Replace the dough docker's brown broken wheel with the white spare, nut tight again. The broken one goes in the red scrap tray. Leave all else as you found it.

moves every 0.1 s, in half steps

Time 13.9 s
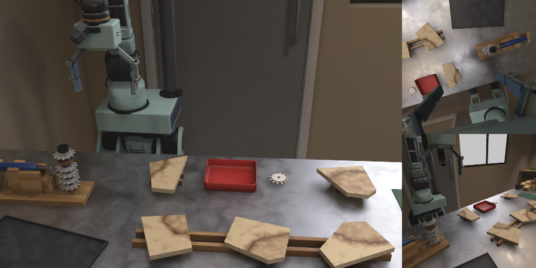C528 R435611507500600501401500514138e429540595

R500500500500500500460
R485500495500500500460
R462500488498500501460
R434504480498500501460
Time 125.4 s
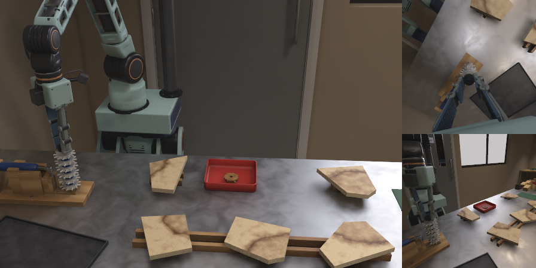C528 R403644499500600500565500424027e416545581

R500500500499600498500
R502500499500604500500
R502500499500606500500
R502500499497606499500
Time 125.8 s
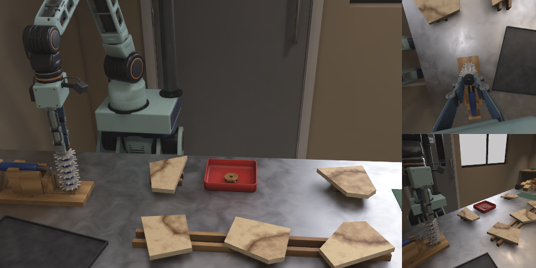C528 R403644499500600501495501400027e418545580

R500500500497602499500
R500500500497604499500
R502500499497604499500
R502500499498604501500
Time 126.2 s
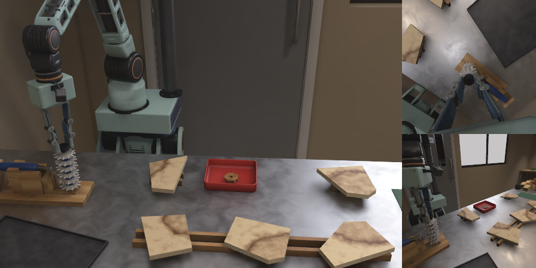C528 R403644499500600500426500432027e419544581

R501500497498604501500
R499500498497604499500
R499500498497604499500
R500500500498604501500
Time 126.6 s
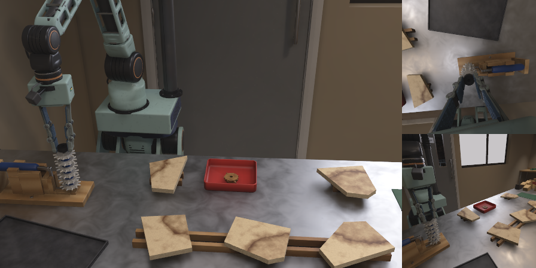C528 R403644499501600500400501503027e421544580

R500500500498604501500
R500500500498604501500
R499500498498604501500
R499500498500602500500
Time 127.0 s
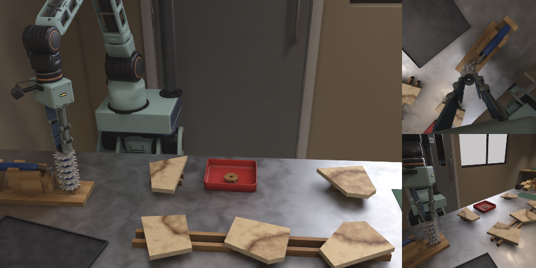C528 R403644499500600500431500573027e423544580

R500500500498604501500
R500500500498606501500
R500500500497606499500
R500500500500604500500
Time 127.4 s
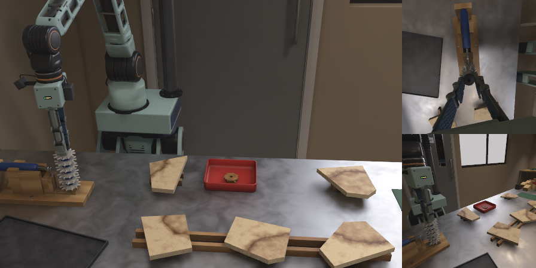C528 R403644499500600500502500600027e424544579

R500500500500604500500
R500500500499602498500
R500500500499604498500
R500500500500606500500
